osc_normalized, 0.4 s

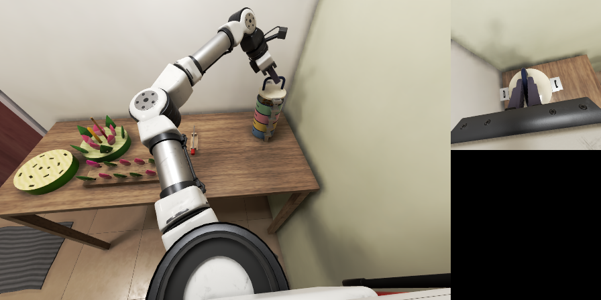R 836 -248 1040, 2 -64 -77, -100 -1 -1, 9. Camera 247 -7 1350, 64 -5 -77, -9 -100 0

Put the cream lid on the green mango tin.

[0.000, 0.001, -0.075, 0.000, 0.000, 0.000, 1.00]
